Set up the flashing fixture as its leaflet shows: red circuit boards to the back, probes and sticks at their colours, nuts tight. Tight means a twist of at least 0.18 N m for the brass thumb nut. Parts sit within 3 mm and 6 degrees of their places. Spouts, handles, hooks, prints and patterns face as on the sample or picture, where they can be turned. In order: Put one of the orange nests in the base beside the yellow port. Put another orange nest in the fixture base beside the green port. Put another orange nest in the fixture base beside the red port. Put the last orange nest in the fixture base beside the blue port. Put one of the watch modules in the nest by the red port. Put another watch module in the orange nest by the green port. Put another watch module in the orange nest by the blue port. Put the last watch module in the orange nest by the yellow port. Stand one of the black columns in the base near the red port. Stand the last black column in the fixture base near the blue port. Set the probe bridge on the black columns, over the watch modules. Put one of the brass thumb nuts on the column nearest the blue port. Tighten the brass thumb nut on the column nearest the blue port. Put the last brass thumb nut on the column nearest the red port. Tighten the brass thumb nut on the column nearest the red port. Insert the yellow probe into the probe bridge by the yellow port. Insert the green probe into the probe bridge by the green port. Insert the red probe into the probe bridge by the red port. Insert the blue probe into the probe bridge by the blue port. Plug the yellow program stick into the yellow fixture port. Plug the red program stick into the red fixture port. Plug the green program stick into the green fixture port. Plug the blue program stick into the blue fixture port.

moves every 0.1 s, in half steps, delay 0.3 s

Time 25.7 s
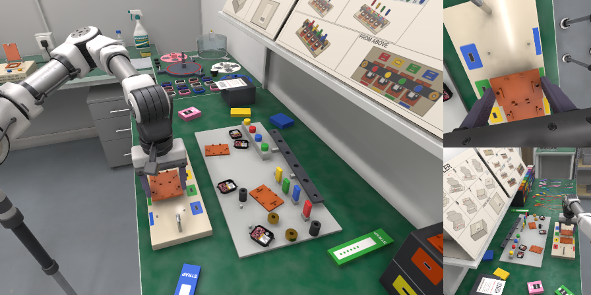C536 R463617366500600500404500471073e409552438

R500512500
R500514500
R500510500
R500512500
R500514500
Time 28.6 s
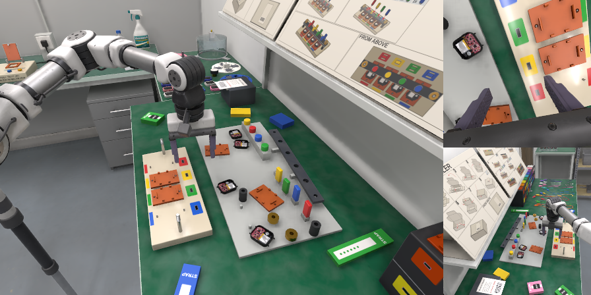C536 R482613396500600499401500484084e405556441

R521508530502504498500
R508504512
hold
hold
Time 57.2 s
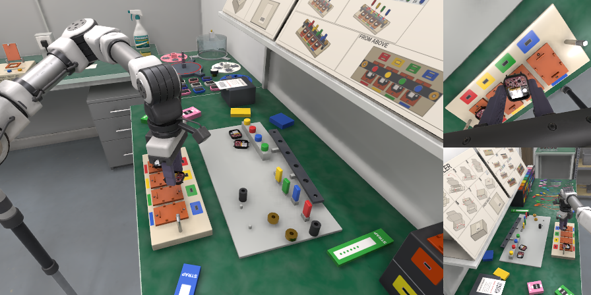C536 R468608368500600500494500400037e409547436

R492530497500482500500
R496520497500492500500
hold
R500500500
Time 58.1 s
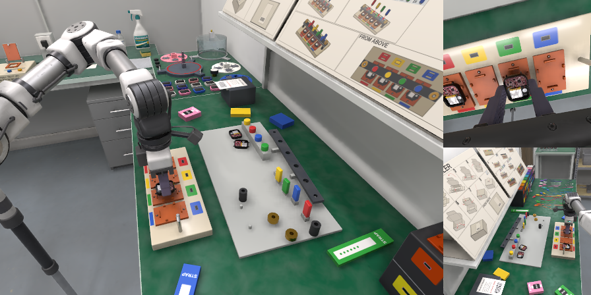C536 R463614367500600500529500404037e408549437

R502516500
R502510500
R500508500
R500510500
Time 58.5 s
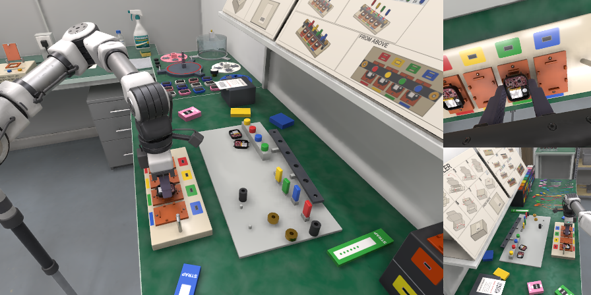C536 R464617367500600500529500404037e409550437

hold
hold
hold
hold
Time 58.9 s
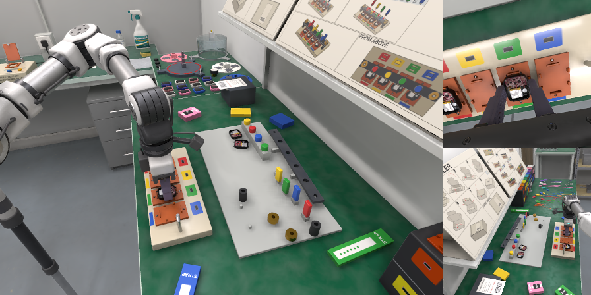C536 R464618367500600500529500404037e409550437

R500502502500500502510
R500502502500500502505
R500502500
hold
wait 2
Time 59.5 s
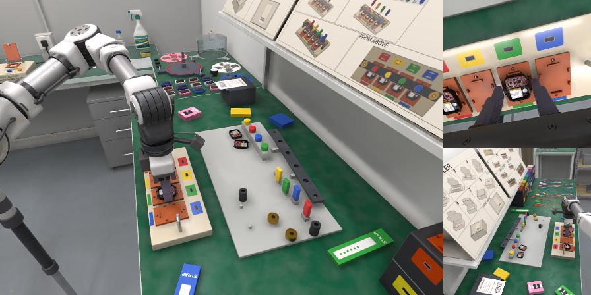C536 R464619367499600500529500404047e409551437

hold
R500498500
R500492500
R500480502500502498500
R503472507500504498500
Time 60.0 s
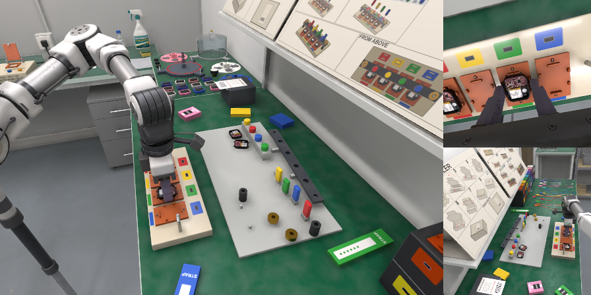C536 R464618367499600500529500404042e409551437

R510466514500510500500
R522470533500522500500
R535478553500534500500
R547490574500546498500
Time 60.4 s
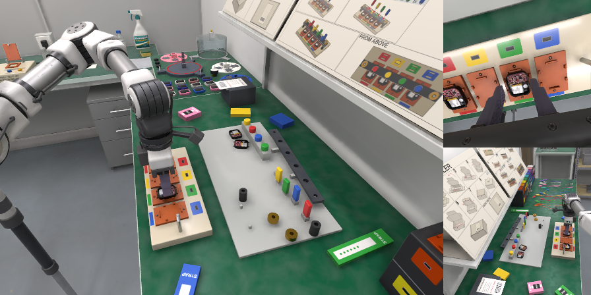C536 R464613368499600500525500403042e408549437

R559500588500558498500
R564506597502566498503
R565510601503568496500
R564512603503568496500
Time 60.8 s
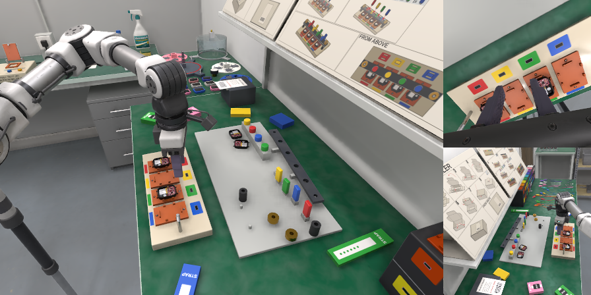C536 R474610383500600499492500400042e405553440

R565512601503568496500
R567514600502568498500
R567516600502568498500
R562516595504564499500
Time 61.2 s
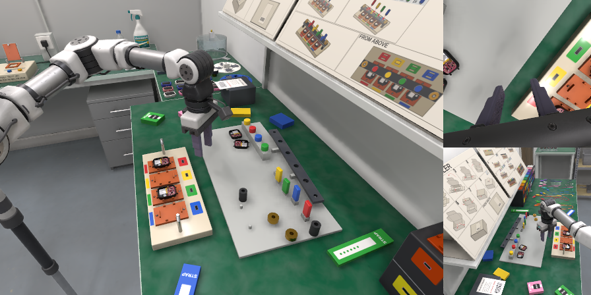C536 R488612405502600499444501417045e405560442

R556514583504556499500
R547514568502544498500
R534514547502532500500
R521508528502520500500
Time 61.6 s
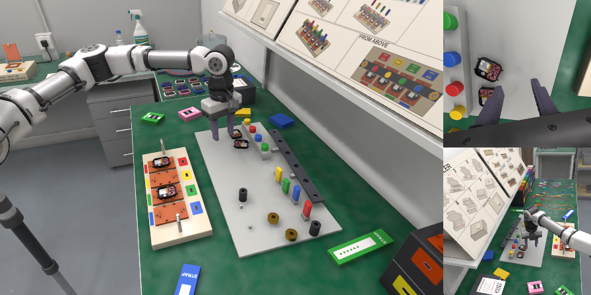C536 R501615426503600499413502451045e412565439

hold
hold
hold
hold
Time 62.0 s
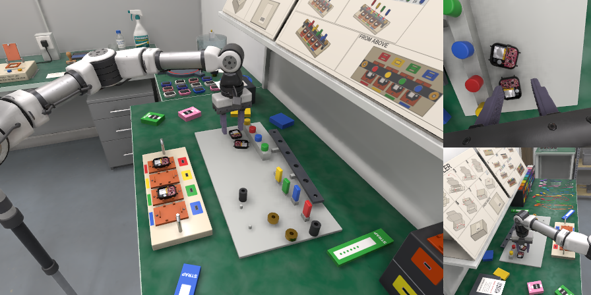C536 R506617433502600499406502466045e415566438

hold
R506504511500504498500
R511508520502508500500
R511514518502506502500
R510516510501504504500
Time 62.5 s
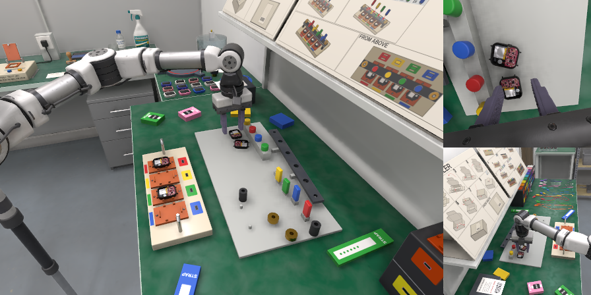C536 R506618433503600500406503467045e415566438

R506520503
R502522500
R500516502
hold
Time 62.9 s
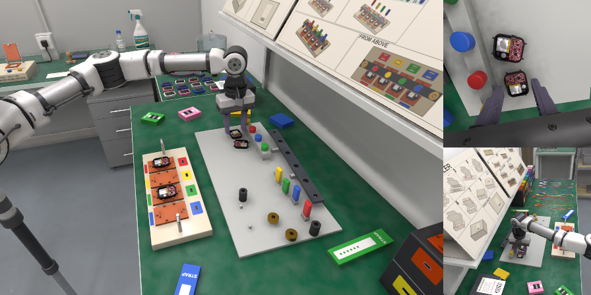C536 R508621436501600500405501470045e419568436

hold
R500498500500500502488
hold
R500500500500500500500
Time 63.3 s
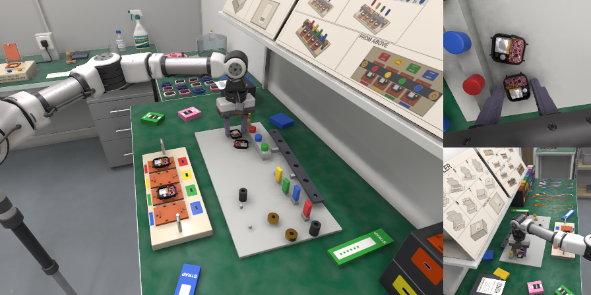C536 R508623436501600501405501470045e418569436

hold
hold
hold
R500490500
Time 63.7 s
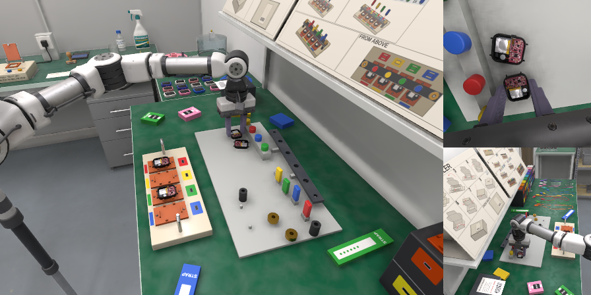C536 R508623436500600500405500470037e419568436

R498480498500498498500
R494476489499494496500
R488476479499490496500
R479476462499480496500
R470476442499470496500
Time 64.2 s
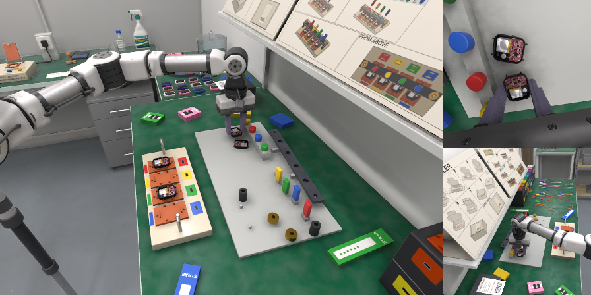C536 R508620435502600500405502468037e417567437

R461476422497458495500e471492515
R454480406496450499500
R450484397496446501500
R448484393496444501500
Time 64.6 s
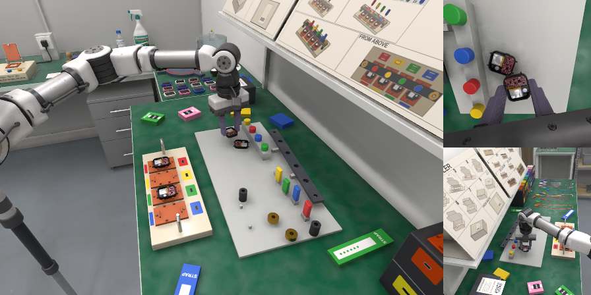C536 R502614423505600501415505448037e411564440

R448486393496442501500
R448488393496442501500
R449488391497442504500
R449488391497444504500
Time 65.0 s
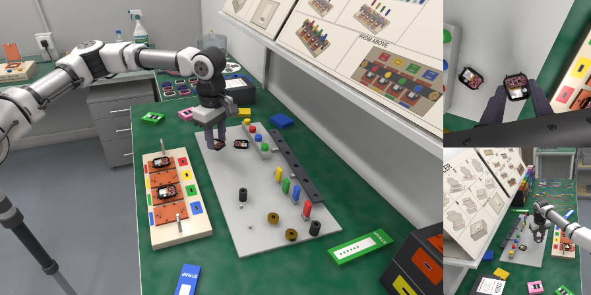C536 R491611401505600500443503418037e408560440

R449490391497444504500
R448492393498442502500
R450496397498444502500
R455502404497448504500
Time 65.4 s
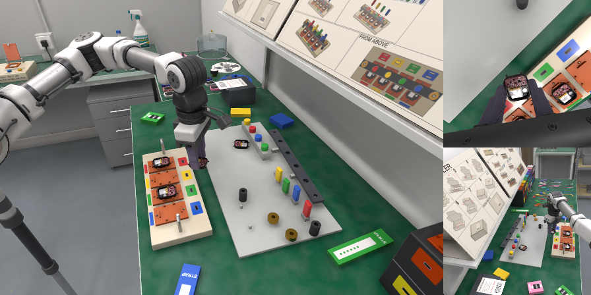C536 R479609377502600501482501402037e412554437

R463514422498458502500
R474522442498470502500
R484528467498482502500
R493528484498490500500
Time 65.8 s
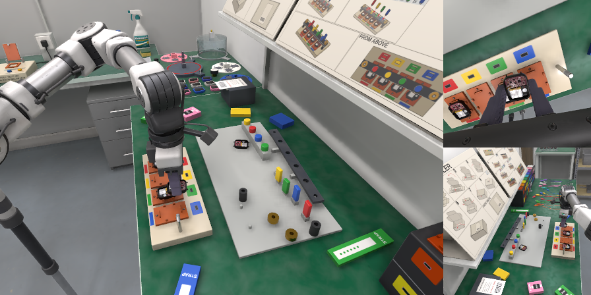C536 R470609357501600501520501402037e419547431

R497518495500496500500
hold
hold
hold
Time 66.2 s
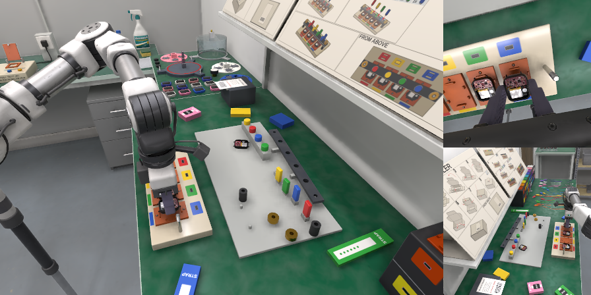C536 R467615352500600500529500404037e422548429

R502506500498500502500
R504514501497500504500
R504514501
R502510500
R500508500
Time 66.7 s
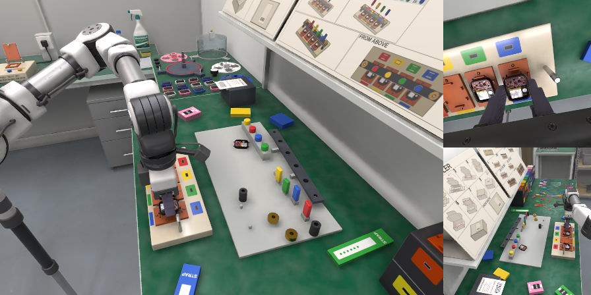C536 R468616352499600499529499404037e422549429

R500510500
hold
hold
hold
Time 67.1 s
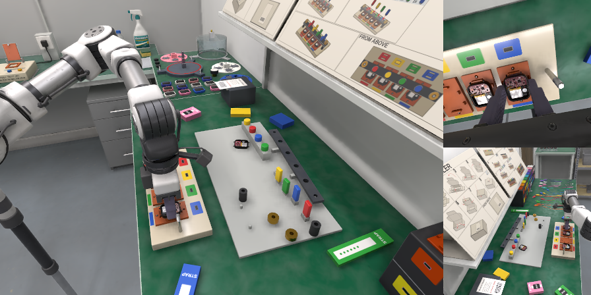C536 R468618352499600499529500404037e423550429

R500500500500500500510
R500500500500500500505
hold
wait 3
R500494500
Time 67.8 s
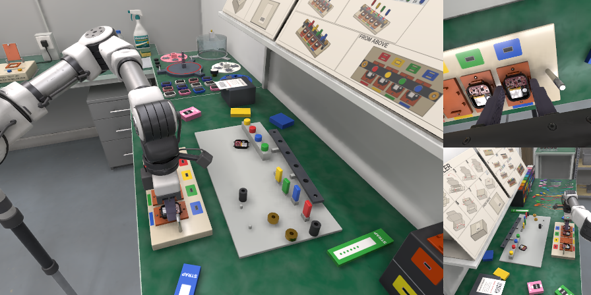C536 R468618352499600499529500404042e423550429

R500484500
R503474505
R506470511
R516472525500504500500
R529478544500508498500
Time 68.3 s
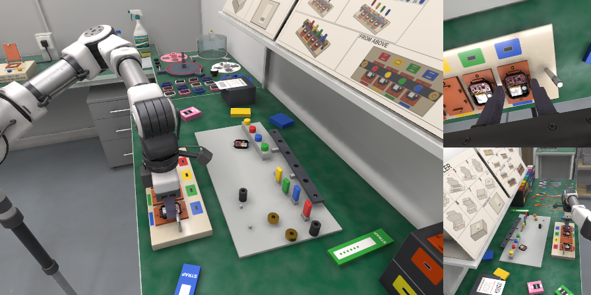C536 R468615353499600499529500404042e422549429

R541486564500510498505
R552496583500512498500
R560504594501516496500
R561508599501516496500
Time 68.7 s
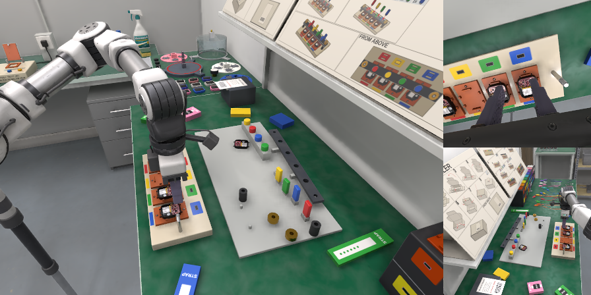C536 R474610362499600499524499403042e418549432

R561510599503516496500
R563512599503516496500
R564514597503516496500
R562514597503516496500
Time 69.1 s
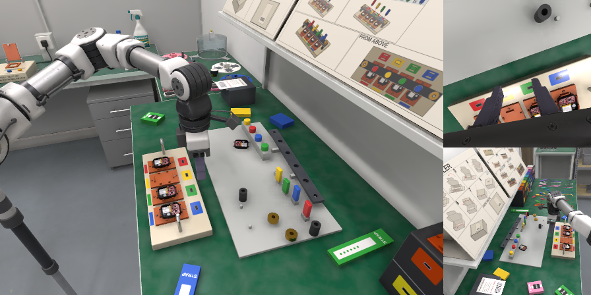C536 R487612383502600499512499401047e414553436

R558512592503516496500
R552514581503514496500
R543512563502510498500
R531508544500506498500
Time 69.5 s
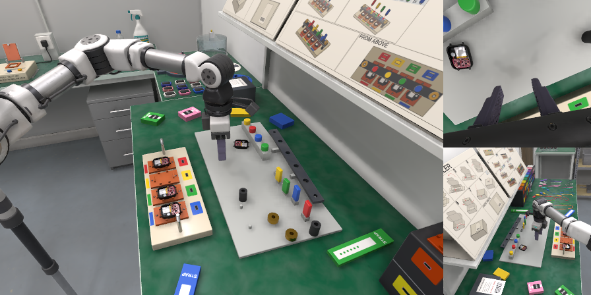C536 R500614404504600500500500400047e415558436

R519506528500504498500
hold
hold
hold
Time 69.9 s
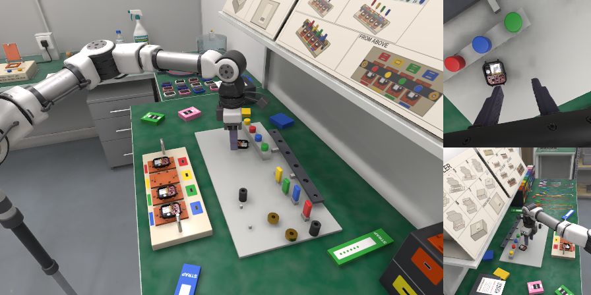C536 R507617415505600500495500400047e417561436

hold
R506502509500502502500
R513504519
R517510528502504502500
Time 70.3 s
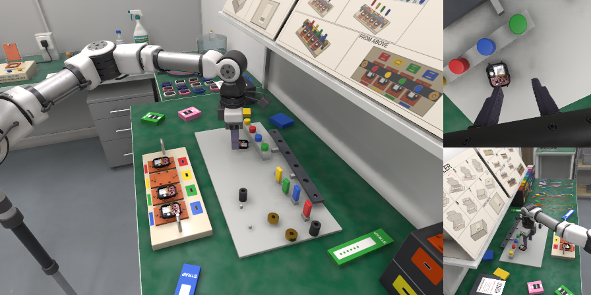C536 R507617415505600500494500400047e417561435

R521512532502504502500
R518514524501504504500
R512516512501502506500
R506520503
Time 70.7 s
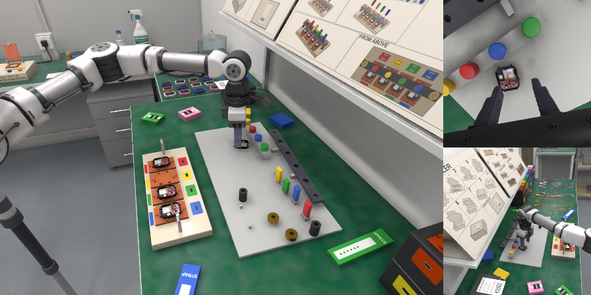C536 R511618420503600500492500400047e421562434

R502520500500500502500
R500512502
hold
hold
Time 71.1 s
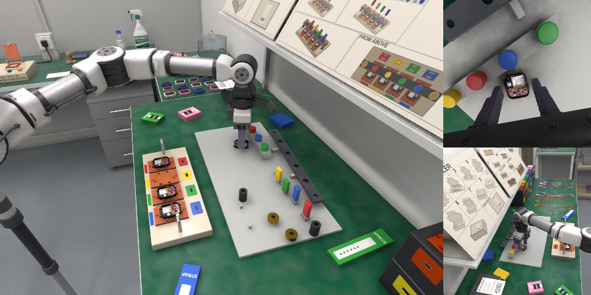C536 R513622422500600500491500400047e424564432

R500500498500500500486
hold
R500500500
hold
hold
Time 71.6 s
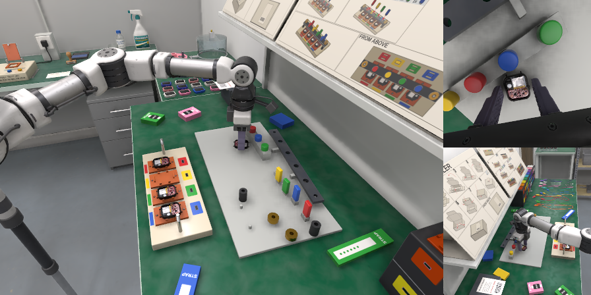C536 R513623422500600500491500400047e424564432

hold
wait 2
R498488500
R496478497500504498500
R489474492501512496500
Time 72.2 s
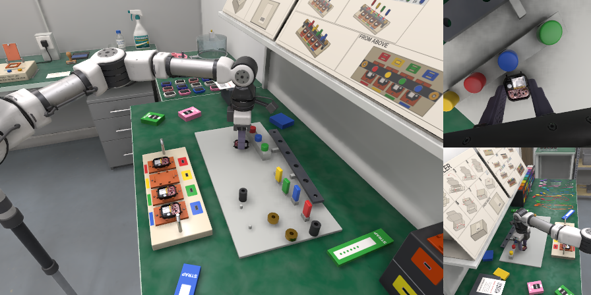C536 R513623422500600500491500400037e424564432

R482476489501524494500
R471478480501540494500
R461480470501554496500e461498523
R452482463502570498500
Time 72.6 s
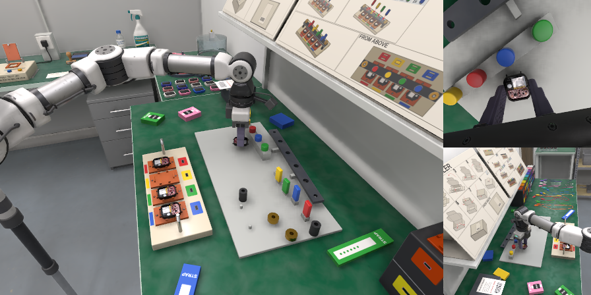C536 R511619421502600501484501401037e420562434

R446484460504580501500
R443484457504584503500
R443486457504584503500
R443488457503584505500
